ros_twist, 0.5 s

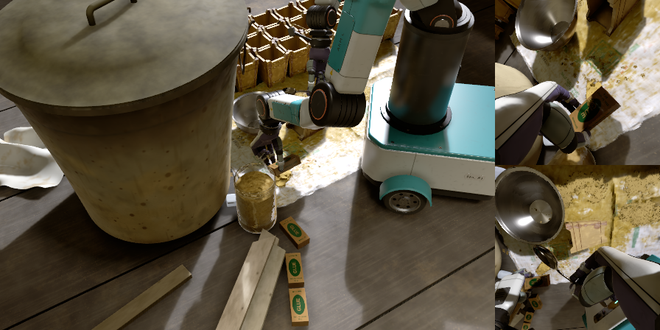R 305 -55 211, 3 92 -39, -14 -38 -91, 0, tips 15 41 121, 23 54 121, 6 55 122, -8 29 64, -17 31 56. L 380 148 76, -32 49 -81, -58 57 58, 36, tips 15 -19 122, 24 -71 123, 6 -71 122, -8 -28 65, -16 -31 57. Camera 185 1193 1204, 18 -67 -72, -98 -21 -4

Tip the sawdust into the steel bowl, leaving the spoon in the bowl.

right_twist: {linear: {x: -0.031, y: 0.163, z: -0.109}, angular: {x: -0.42, y: 0.10, z: -0.07}}
right_gripper: {position: 0.000}
right_thumb: {thumb_x: 0.000, thumb_y: 0.000, thumb_z: 0.000}
right_index: {index_x: 0.000, index_y: 0.000, index_z: 0.000}
right_middle: {middle_x: 0.000, middle_y: 0.000, middle_z: 0.000}
right_ring: {ring_x: 0.000, ring_y: 0.000, ring_z: 0.000}
right_little: {little_x: 0.000, little_y: 0.000, little_z: 0.000}
left_twist: {linear: {x: 0.027, y: 0.038, z: -0.028}, angular: {x: -0.14, y: -0.09, z: -0.67}}
left_gripper: {position: 0.022}
left_thumb: {thumb_x: 0.000, thumb_y: 0.000, thumb_z: 0.000}
left_index: {index_x: 0.000, index_y: 0.000, index_z: 0.000}
left_middle: {middle_x: 0.000, middle_y: 0.000, middle_z: 0.000}
left_ring: {ring_x: 0.000, ring_y: 0.000, ring_z: 0.000}
left_little: {little_x: 0.000, little_y: 0.000, little_z: 0.000}
